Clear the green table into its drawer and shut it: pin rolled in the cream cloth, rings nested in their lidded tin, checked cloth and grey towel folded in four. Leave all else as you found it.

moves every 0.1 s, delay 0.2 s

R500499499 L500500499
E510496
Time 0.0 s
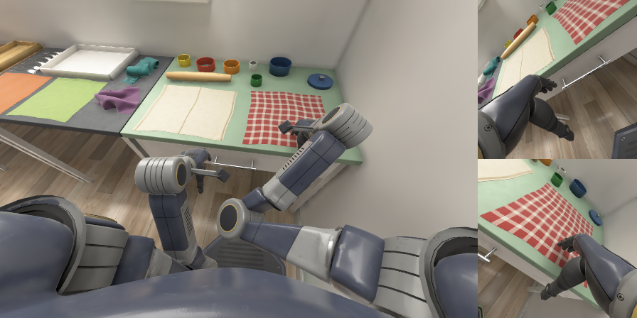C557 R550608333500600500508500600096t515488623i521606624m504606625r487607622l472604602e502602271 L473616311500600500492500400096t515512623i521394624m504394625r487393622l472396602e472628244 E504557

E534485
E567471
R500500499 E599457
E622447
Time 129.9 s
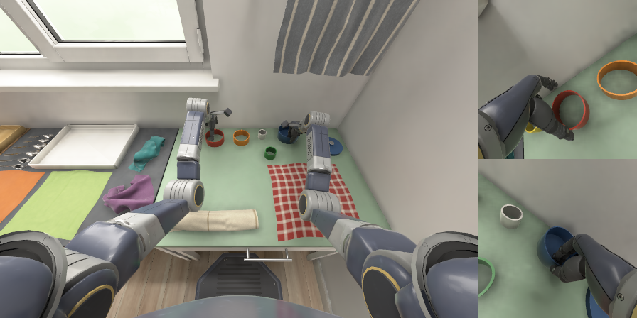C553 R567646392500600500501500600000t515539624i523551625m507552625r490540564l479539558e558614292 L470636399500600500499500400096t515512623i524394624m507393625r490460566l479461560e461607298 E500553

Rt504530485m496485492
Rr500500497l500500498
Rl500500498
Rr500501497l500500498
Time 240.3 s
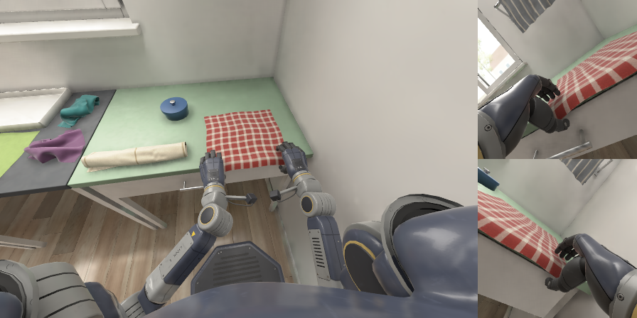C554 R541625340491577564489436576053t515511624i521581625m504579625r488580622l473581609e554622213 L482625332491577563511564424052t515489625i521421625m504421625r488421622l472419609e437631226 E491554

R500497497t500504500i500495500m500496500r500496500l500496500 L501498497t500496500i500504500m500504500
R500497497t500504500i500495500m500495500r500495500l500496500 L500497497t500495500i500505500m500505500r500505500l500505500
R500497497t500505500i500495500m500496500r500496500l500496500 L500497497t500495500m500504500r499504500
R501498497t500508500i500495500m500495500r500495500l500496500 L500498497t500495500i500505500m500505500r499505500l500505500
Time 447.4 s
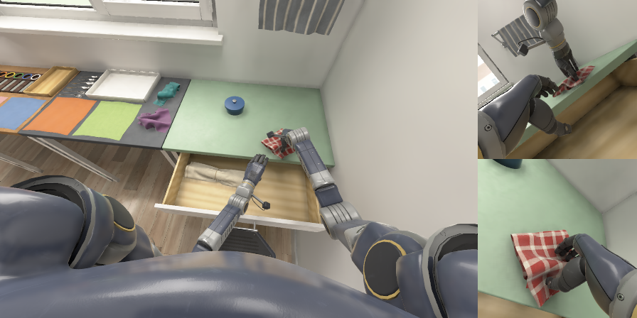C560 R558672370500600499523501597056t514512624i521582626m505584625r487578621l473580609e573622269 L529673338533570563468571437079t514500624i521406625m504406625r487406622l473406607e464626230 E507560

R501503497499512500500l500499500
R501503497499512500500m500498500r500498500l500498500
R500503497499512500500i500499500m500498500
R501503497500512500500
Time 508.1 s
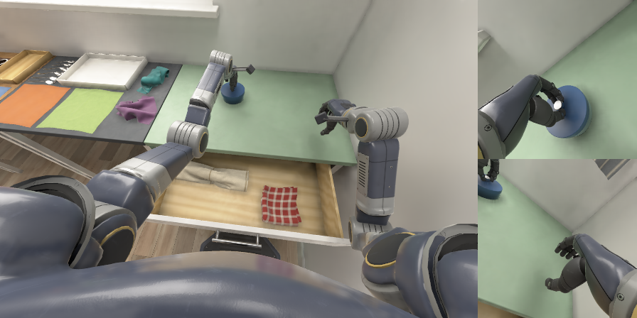C560 R576607348503597526512474596060t515509624i521584625m504584625r488584622l473587609e589619258 L494625424502599514488514402015t515468624i524439625m506436625r490460564l479461557e465589317 E507560

Lt501490497i498504499m500506498r500500497l500500498
Ll500500498
Lr500499497l500500498
Ll500499498
hold
Lr500499498l500499499
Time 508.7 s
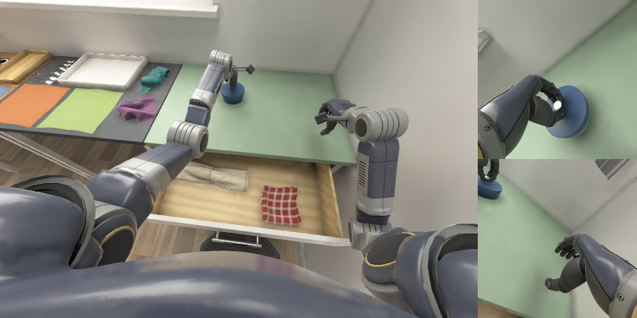C560 R576607348503597526512474596060t515509624i521584625m504584625r488584622l473587609e589619258 L494625424502599514488514402016t515468624i524439625m506436625r490460558l479460552e465589317 E507560

L499499498
hold
Lr500499499l500499499
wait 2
L499497498r499498499
L499495498
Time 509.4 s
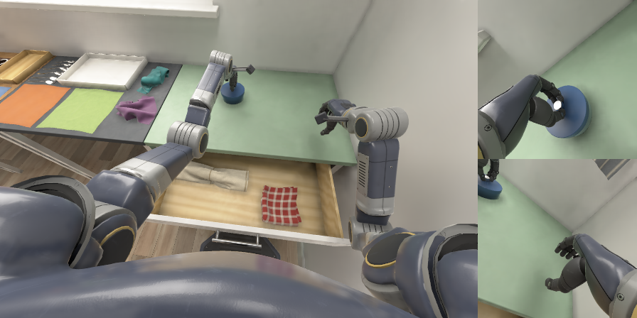C560 R576607348503597526512474596060t515509624i521584625m504584625r488584622l473587609e589619258 L494625424502599514488514402016t515468624i524439625m506436625r490458556l478458551e465590317 E507560

L499493499
L499492499
L499491499
L499489499
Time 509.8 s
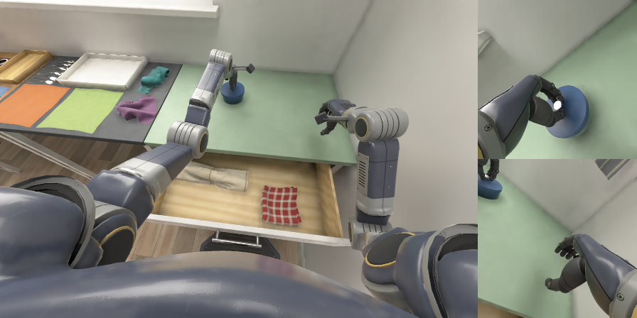C560 R576607348503597526512474596060t515509624i521584625m504584625r488584622l473587609e589619258 L494623424502599514488514402016t515468624i524439625m506436625r490457556l478458551e465589317 E507560

L499488498
L498489497
L493491494
L486494489
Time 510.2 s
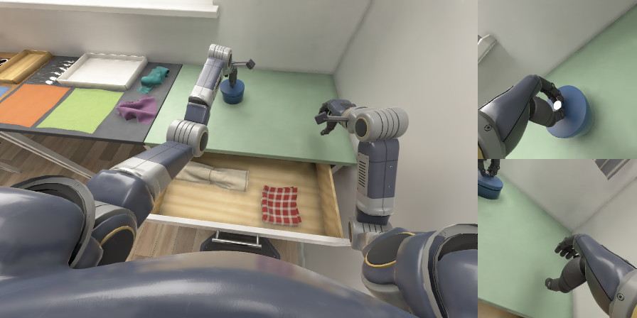C560 R576607348503597526512474596060t515509624i521584625m504584625r488584622l473587609e589619258 L494619423502599514488514402016t515468624i524439625m506436625r490457556l478458551e465588317 E507560

L478498484
L473501480
L471502478t501488496i499506498m500507497
L470502478t501486496i499507498m500508497
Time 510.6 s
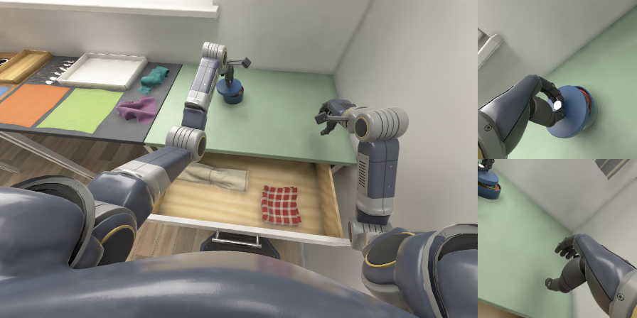C560 R576607348503597526512474596060t515509624i521584625m504584625r488584622l473587609e589619258 L488617420502599514488514402016t515468624i524439625m506436625r490457556l478458551e463594315 E507560

L470502478
L471503478i499507498
L473504479
L475504479
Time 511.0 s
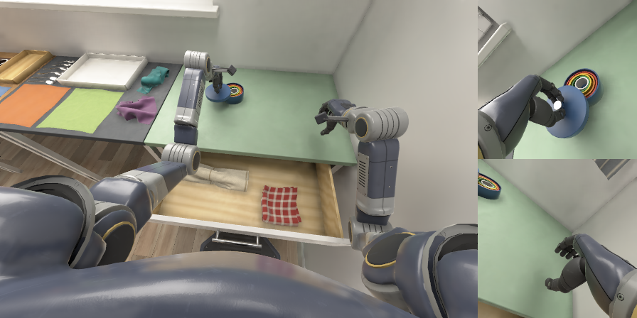C560 R576607348503597526512474596060t515509624i521584625m504584625r488584622l473587609e589619258 L474618409502599515488515402015t515468624i524439625m506436625r490457556l478458551e456607307 E507560

L477505479
L479507479
L480508479
L481509479
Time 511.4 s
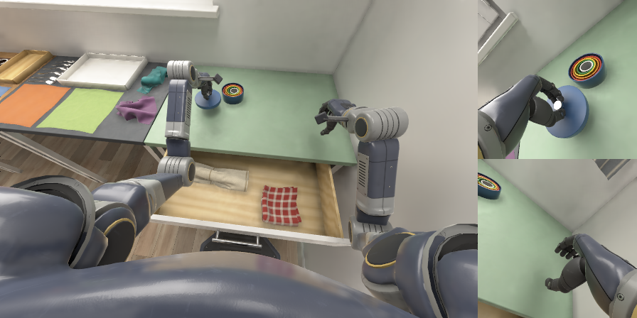C560 R576607348503597526512474596060t515509624i521584625m504584625r488584622l473587609e589619258 L465620402502599514488515402015t515468624i524440625m506436625r490457556l478458551e453612302 E507560

L482509480
L483508480
L484508481
L486509483
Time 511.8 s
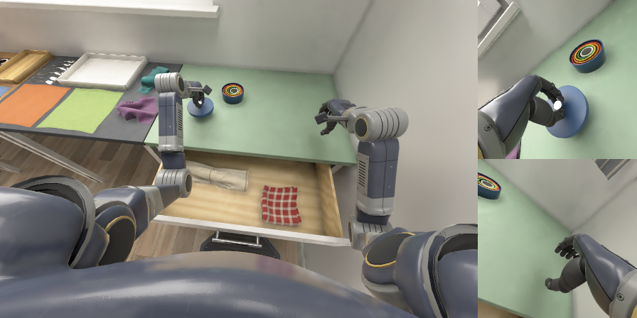C560 R576607348503597526512474596060t515509624i521584625m504584625r488584622l473587609e589619258 L456625392502599514488515402015t515468624i524440625m506436625r490457556l478458551e449619292 E507560

L490510488
L495509494
L498509498
L500509499
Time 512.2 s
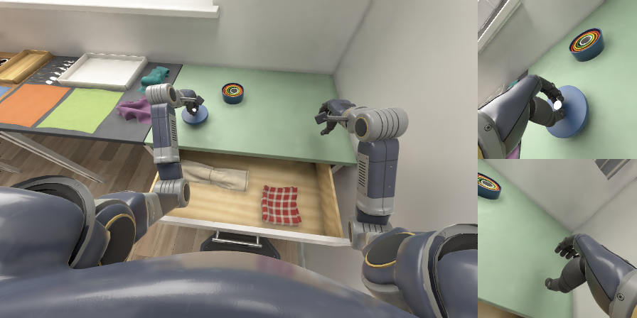C560 R576607348503597526512474596060t515509624i521584625m504584625r488584622l473587609e589619258 L450629386502599514488514402015t515468624i524440625m506436625r490457556l478458551e448622287 E507560

L500505499
hold
hold
hold
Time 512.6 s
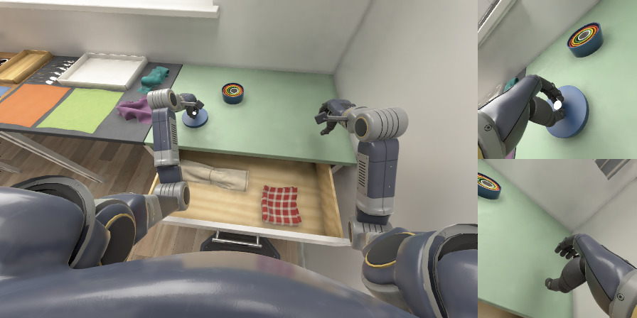C560 R576607348503597526512474596060t515509624i521584625m504584625r488584622l473587609e589619258 L450632386502599514488514402015t515468624i524440625m506436625r490457556l478458551e448623286 E507560

hold
L501499500
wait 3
L500500499
L500501499
L500502499
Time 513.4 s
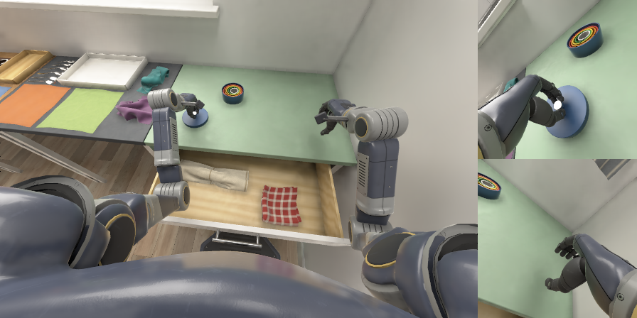C560 R576607348503597526512474596060t515509624i521584625m504584625r488584622l473587609e589619258 L451632386502599514488514402015t515468624i524440625m506436625r490457556l478458551e448623286 E507560

hold
L499500499
hold
hold
hold
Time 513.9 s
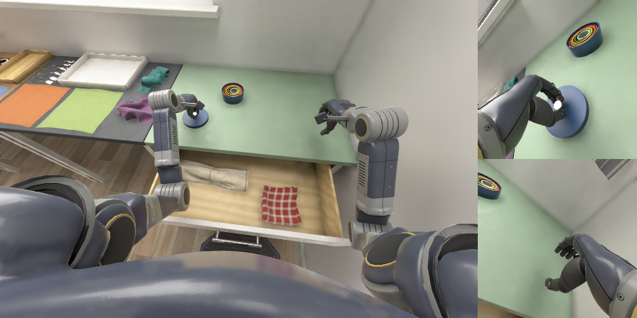C560 R576607348503597526512474596060t515509624i521584625m504584625r488584622l473587609e589619258 L450633386502599514488514402015t515468624i524440625m506436625r490457556l478458551e448623286 E507560

Lt501493498i499503499m500504498
Lt499500500i500501500m500501500
Lt500501500i500498500m500498500
Lt500502500i500497500m500497500
Lt500503500i500496500m500496500
Lt500508500i500491500m500493500r500501502l500501501
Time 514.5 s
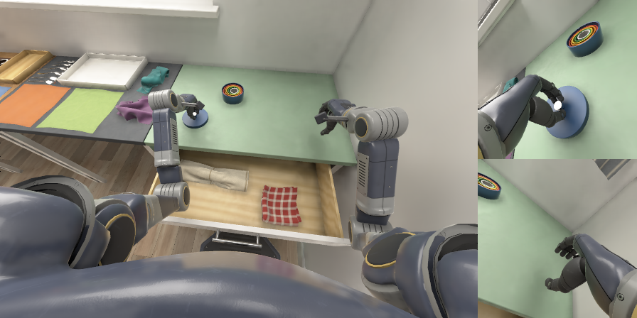C560 R576607348503597526512474596060t515509624i521584625m504584625r488584622l473587609e589619258 L450633386502599514488514402019t515470624i524438625m506435625r490457556l478458551e448623286 E507560

L500500499t500512500i500487500m500489500r501504504l501503503
Li500489500m500492500r500501505l500501504
Lr500501503l501501503
Lt500505500r500499505l500499504
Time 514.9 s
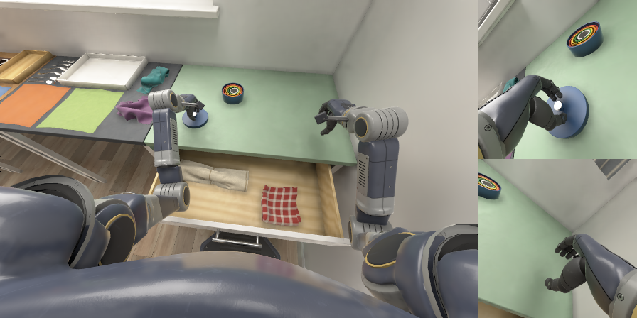C560 R576607348503597526512474596060t515509624i521584625m504584625r488584622l473587609e589619258 L450633386502599514488514402041t515480624i524425625m506424625r490460559l478461554e448623286 E507560

Ll501501504
Lt501504500l501501504
Lr500500502
Ll500500501
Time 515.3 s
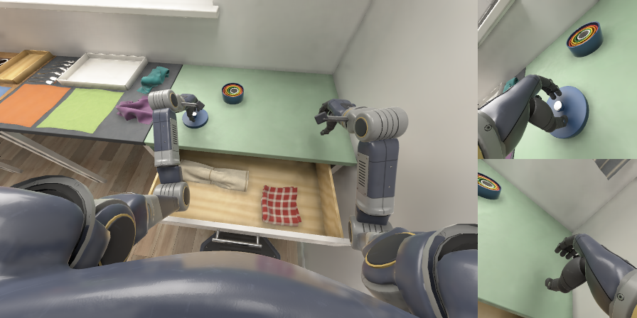C560 R576607348503597526512474596060t515509624i521584625m504584625r488584622l473587609e589619258 L450633386502599514488514402045t515483624i524423625m506423625r490459564l479461558e448623286 E507560

Lr500501501
Lt500503501r500501501
hold
L500500499
hold
L500496499t500509500i500494500m501494500
L500489499t500510500
L500482500i500493500m500493500
L502481501t500505500i500493500m500493500
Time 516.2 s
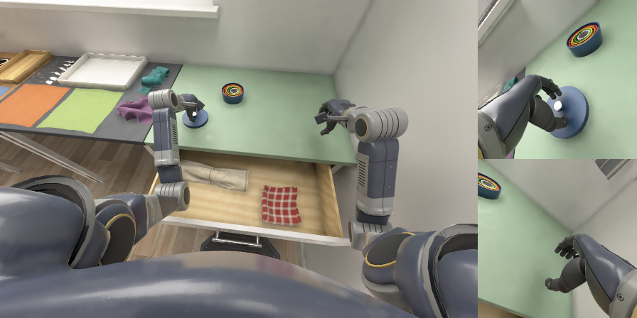C560 R576607348503597526512474596060t515509624i521584625m504584625r488584622l473587609e589619258 L451632386502599514488514402054t515489625i524420625m506420625r490460566l479461559e448622287 E507560

L507483505t500505500i500492500m500492500
L514486511i500494500m500494500
L520490516t500505500i500494500m500494500
L524492519
